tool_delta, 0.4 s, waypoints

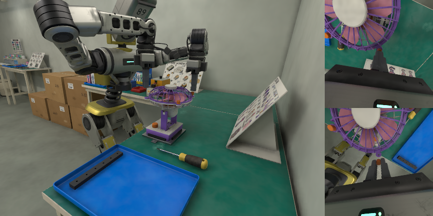R -64 134 674, 0 100 -1, 26 -1 -97, 12. L 143 153 724, 0 100 0, 44 0 90, 0. Base. Camera 375, 1 33 94, 100 -3 0

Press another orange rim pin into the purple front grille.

R500500517501501500488 L500500500500500500501 B500500500
